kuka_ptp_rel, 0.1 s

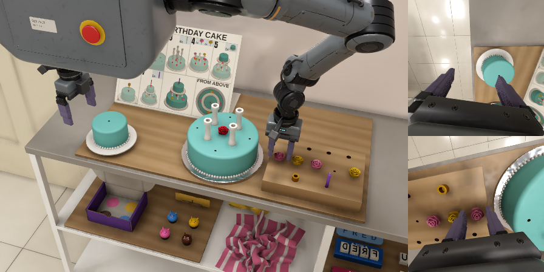R joints 56 59 -111 93 -40 -19 120, 324 -374 90, 0 0 -100, 2 100 0, 43. L joints 55 54 -106 124 -59 -40 48, 229 215 185, -1 -4 -100, 98 -22 0, 94. Torso joints 729. Base. Camera -750 -444 1054, 73 21 -65, 28 -96 1

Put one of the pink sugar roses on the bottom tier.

R: PTP_REL {A1 -0.54, A2 -0.58, A3 0.00, A4 -0.98, A5 0.54, A6 0.21, A7 -0.27}
